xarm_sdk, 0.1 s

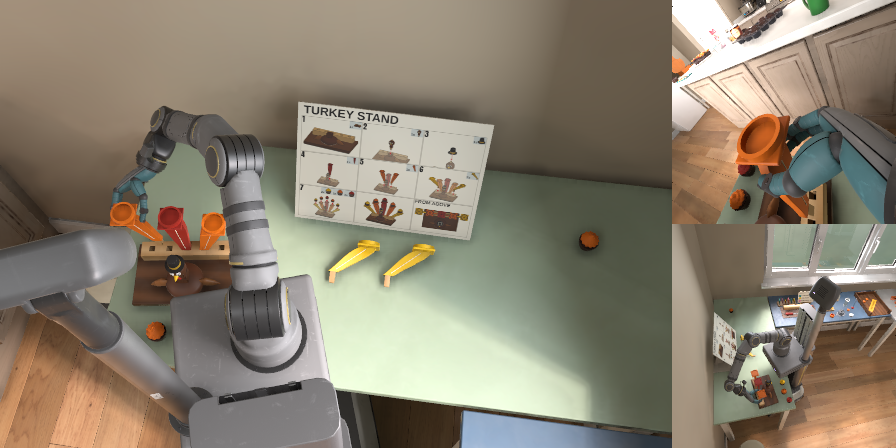R 366 254 188, -93 7 -37, 19 93 -33, 38, tips 13 13 104, 18 64 105, 4 64 105. Base. Camera -343 -89 1474, 43 -6 -90, -18 -98 -2
arm.set_servo_cartesian([365.7, 254.5, 187.7, -138.4, -60.6, 130.5])
arm.set_gripper_position(405)
arm.move_thumb(12.7, 12.7, 104.3)
arm.move_index(18.0, 63.6, 105.2)
arm.move_middle(3.9, 63.7, 105.3)
base.move(0.0, 0.0, 0.0)

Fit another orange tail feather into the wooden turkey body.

arm.set_servo_cartesian([356.6, 249.2, 178.5, -138.1, -61.2, 132.0])
arm.set_gripper_position(247)
arm.move_thumb(13.7, 27.5, 101.7)
arm.move_index(17.6, 52.8, 103.3)
arm.move_middle(3.9, 58.0, 104.0)
base.move(0.3, 0.1, 0.0)
